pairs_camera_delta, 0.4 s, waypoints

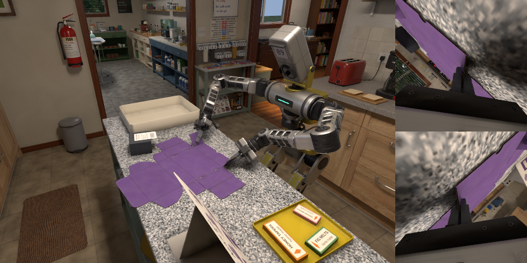R -4 50 1321, -33 87 -37, 51 -17 -84, 3. L 152 145 1139, -78 60 17, 52 78 -35, 3. Base. Camera 1529, -1 -88 -47

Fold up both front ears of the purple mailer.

R: position x=-4 y=-3 z=-8 rotation rx=+13.7 ry=+3.8 rz=-8.1 grip=-3 | L: position x=-6 y=-3 z=-8 rotation rx=+4.9 ry=+8.1 rz=-13.6 grip=-2 | base forward=+0 left=+0 turn_left=+0.0
